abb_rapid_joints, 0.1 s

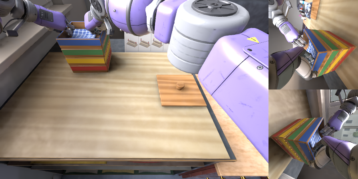R joints 128 -10 -92 37 77 -41 -47, 750 147 194, 72 -20 -66, 14 98 -14, 18, tips 15 30 124, 24 63 126, 6 63 125, -10 40 66. L joints 119 48 -73 56 109 -52 -103, 749 322 194, 73 15 -67, -11 99 10, 18, tips 15 -30 124, 24 -63 125, 6 -64 125, -10 -40 65. Torso joints 298. Base. Head 0 50. Camera 196 0 435, 64 0 -77, 0 -100 0
T_ROB_R: MoveAbsJ [127.8,-10.0,-91.5,37.5,76.6,-41.3,-46.8], vmax, fine, tool0;
T_ROB_R: g_MoveTo 18.3;
T_ROB_R: Set_thumb [15.0,29.9,124.3];
T_ROB_R: Set_index [23.8,63.0,125.6];
T_ROB_R: Set_middle [6.1,63.3,124.9];
T_ROB_R: Set_ring [-9.8,40.2,65.6];
T_ROB_L: MoveAbsJ [118.8,47.6,-73.1,56.3,108.8,-52.2,-103.4], vmax, fine, tool0;
T_ROB_L: g_MoveTo 18.2;
T_ROB_L: Set_thumb [14.9,-30.2,124.0];
T_ROB_L: Set_index [23.7,-63.2,125.2];
T_ROB_L: Set_middle [5.7,-63.6,124.8];
T_ROB_L: Set_ring [-9.8,-40.1,65.5];
Set_torso [298.5];
Set_base [0.0,0.0,0.0];
Set_head [0.1,50.0];

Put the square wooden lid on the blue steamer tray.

T_ROB_R: MoveAbsJ [128.0,-10.0,-91.4,37.5,76.7,-41.5,-46.9], vmax, fine, tool0;
T_ROB_R: g_MoveTo 18.6;
T_ROB_R: Set_thumb [14.7,29.2,124.3];
T_ROB_R: Set_index [23.8,62.9,125.6];
T_ROB_R: Set_middle [6.1,63.9,124.9];
T_ROB_R: Set_ring [-9.8,40.2,65.8];
T_ROB_L: MoveAbsJ [119.0,47.5,-73.1,56.3,108.7,-52.4,-103.3], vmax, fine, tool0;
T_ROB_L: g_MoveTo 18.4;
T_ROB_L: Set_thumb [15.0,-30.0,124.0];
T_ROB_L: Set_index [24.3,-63.8,125.4];
T_ROB_L: Set_ring [-9.9,-39.8,65.5];
Set_base [-0.1,0.1,0.0];
Set_head [0.0,50.0];
